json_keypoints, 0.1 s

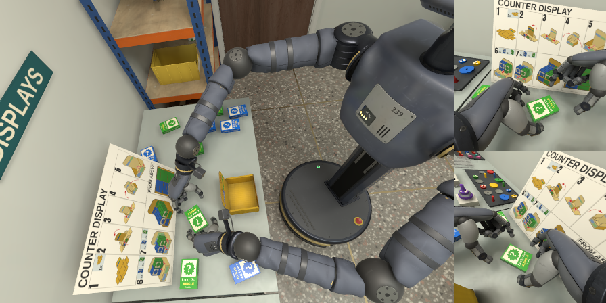R 698 -86 95, -13 34 -93, 97 23 -5, 48, tips 15 3 124, 15 90 126, 6 44 74, -10 40 66, -21 39 60. L 692 -3 72, 4 -67 -74, -100 -5 0, 48, tips 15 -3 124, 15 -90 125, 6 -43 74, -10 -40 66, -21 -39 59. Base. Camera 590 194 829, -11 -49 -87, -91 39 -11
{"right": {"points": [713.4, -126.1, 206.7, 664.8, -93.5, 96.4, 731.4, -77.9, 93.0], "thumb": [14.9, 3.2, 124.2], "index": [15.1, 89.8, 125.7], "middle": [6.1, 43.5, 73.8], "ring": [-9.7, 40.4, 65.8], "little": [-21.1, 38.8, 59.7]}, "left": {"points": [686.8, 76.9, 160.9, 657.6, -5.3, 71.6, 725.6, -1.5, 71.9], "thumb": [15.1, -3.4, 124.2], "index": [14.9, -90.0, 125.4], "middle": [6.0, -43.1, 74.5], "ring": [-10.1, -40.3, 65.7], "little": [-21.1, -38.9, 59.4]}, "base": [0.0, 0.0, 0.000]}

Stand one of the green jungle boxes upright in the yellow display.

{"right": {"points": [713.2, -126.1, 206.8, 664.8, -93.5, 96.5, 731.3, -77.9, 93.1], "thumb": [15.3, 2.6, 124.1], "index": [15.2, 89.6, 125.6], "middle": [6.1, 43.5, 73.9], "ring": [-9.9, 40.1, 65.3], "little": [-21.6, 39.0, 59.1]}, "left": {"points": [686.5, 76.4, 143.8, 665.4, -11.6, 57.9, 732.8, -1.5, 58.1], "thumb": [15.3, -3.3, 124.1], "index": [15.4, -89.8, 125.4], "middle": [6.0, -43.1, 74.1], "ring": [-10.2, -41.0, 64.8], "little": [-20.8, -38.9, 59.5]}}
